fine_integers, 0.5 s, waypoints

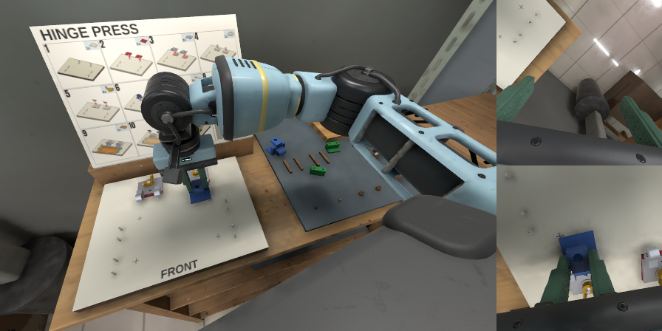R 487 -33 69, 0 0 -100, 13 99 0, 23. L 399 308 241, -1 0 -100, -42 91 0, 110. Base. Head -25 48. Camera 198 -33 424, 61 -28 -74, -42 -91 0
48656,-3306,6862,-1996,-31326,-39,2343,39927,30774,24143,6686,-30636,-33,11000,0,0,0,-4352,8376

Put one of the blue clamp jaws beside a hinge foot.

48660,-3304,6613,-1998,-31328,-38,3843,39912,30775,24148,6686,-30638,-34,11000,7,1,-1,-4348,8376
